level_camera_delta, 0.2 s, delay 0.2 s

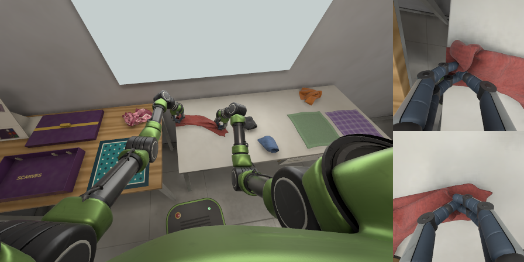R 162 770 530, 0 100 1, 76 0 -65, 0, tips 0 -5 144, 12 -2 145, -12 3 147. L -125 769 584, 0 100 1, 98 0 20, 0, tips 0 3 146, 12 -9 148, -12 0 146. Base. Head -11 57. Camera 1589, 0 84 54, 100 0 0

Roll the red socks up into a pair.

R509502501500500500501t500523486i500484491m500479489 L500502500500500500500t500474484i500523488m500517490 B500500500
